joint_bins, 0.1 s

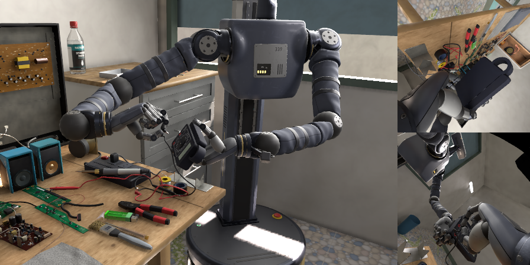R joints 8 64 -2 71 155 -103 -104, 407 -406 884, 18 81 -56, -14 58 80, 0, tips 15 39 107, 21 54 108, 6 45 63, -10 43 56, -22 42 51. L joints 41 -11 -66 66 117 -32 94, 419 -351 874, -12 -79 60, 2 60 80, 77, tips 17 -3 126, 20 -96 126, 4 -94 125, -13 -89 121, -27 -91 109. Torso joints 574. Camera 1251 -515 1170, -92 22 -32, 22 98 2

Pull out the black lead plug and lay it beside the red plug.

120 133 136 133 117 137 133 0 128 128 128 128 128 128 128 128 128 128 128 128 128 128 128 127 128 128 127 128 127 127 166 128 128 128 128 128 128 128 128 128 128 128 128 128 128 128 129
